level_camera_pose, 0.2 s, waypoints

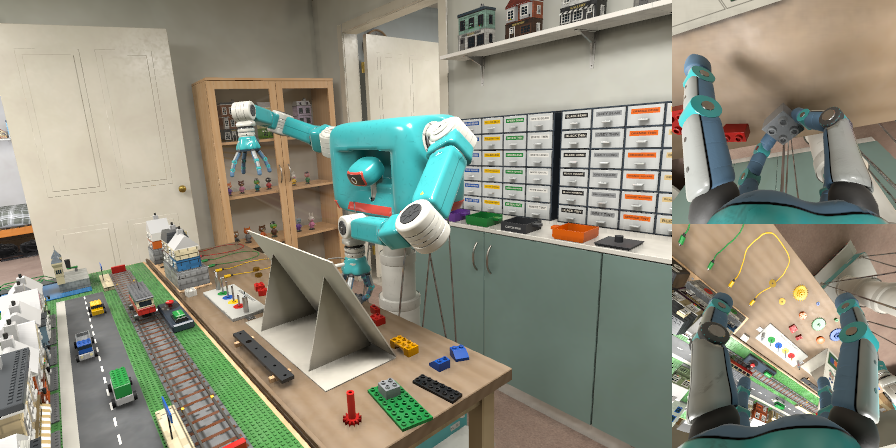R -319 116 1511, 0 100 -1, 57 -1 -82, 126, tips 0 -73 123, 72 0 123, 0 72 123, -72 0 123. L 27 476 1140, -1 100 -1, -91 0 41, 26, tips 0 20 122, 89 0 115, 0 -20 122, -88 0 115. Base. Camera 1269, -2 22 98, 100 8 0
R420529628500600499557499418126t500500500i500500500m500500500r500500500 L507619535499600499409500541026t500500500i500500500m500500500r500500500 B500500500

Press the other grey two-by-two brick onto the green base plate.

R420529628500600500557500418126 L507613535499600499409500541010t500477486i494500504m500531479r504500503
